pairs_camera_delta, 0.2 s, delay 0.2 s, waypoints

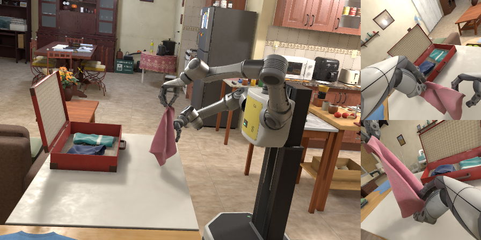R -47 99 1782, 3 76 -65, -99 -8 -13, 39, tips 14 23 134, 25 78 135, 7 78 135, -11 79 131. L -59 -77 1661, -19 93 30, 95 26 -18, 2, tips 17 -43 133, 25 -61 135, 7 -62 136, -11 -55 131. Base. Camera 762, 11 -95 -29

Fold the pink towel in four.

R: position x=-1 y=+2 z=-2 rotation rx=+0.4 ry=+0.1 rz=+0.0 grip=+1 thumb thumb_x=+0 thumb_y=+0 thumb_z=+0 index index_x=+0 index_y=+0 index_z=+0 middle middle_x=+0 middle_y=-1 middle_z=+0 ring ring_x=+0 ring_y=+0 ring_z=+0 | L: position x=+0 y=+0 z=+0 rotation rx=+0.3 ry=+0.5 rz=+0.0 grip=-2 thumb thumb_x=+1 thumb_y=-15 thumb_z=-5 index index_x=-2 index_y=+10 index_z=-4 middle middle_x=-1 middle_y=+6 middle_z=-3 ring ring_x=+0 ring_y=+0 ring_z=+0 | base forward=-1 left=+0 turn_left=+0.1
